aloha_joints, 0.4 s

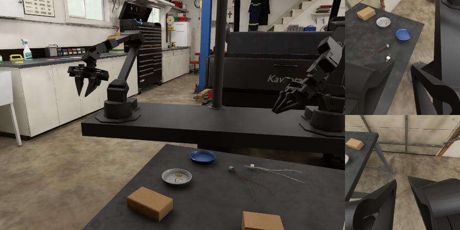R joints -13 -43 146 17 37 145, 325 -494 1003, 67 3 -74, 17 -98 12, 21. L joints 29 -7 124 48 44 89, 336 195 978, 13 -66 -74, -99 -5 -13, 31. Camera 1182 -5 1201, -94 -17 -29, -17 98 0
[0.514, -0.130, 2.170, 0.831, 0.765, 1.562, 0.47, -0.224, -0.751, 2.543, 0.293, 0.652, 2.531, 0.32]

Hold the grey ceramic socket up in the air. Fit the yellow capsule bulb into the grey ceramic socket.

[0.550, 0.006, 2.053, 0.771, 0.769, 1.456, 0.47, 0.109, -0.529, 2.456, 0.146, 0.574, 2.665, 0.32]
